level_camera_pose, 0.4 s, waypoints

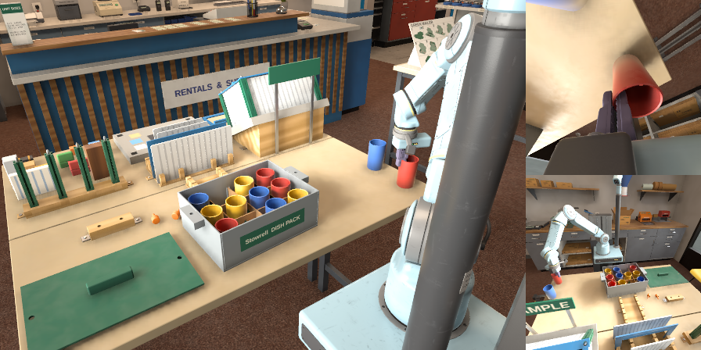R 410 576 1067, 1 100 0, 100 -1 10, 4. Base. Camera 661, -1 50 87, 100 3 0
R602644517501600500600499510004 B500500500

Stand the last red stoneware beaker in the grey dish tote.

R600628516501600500600499510000
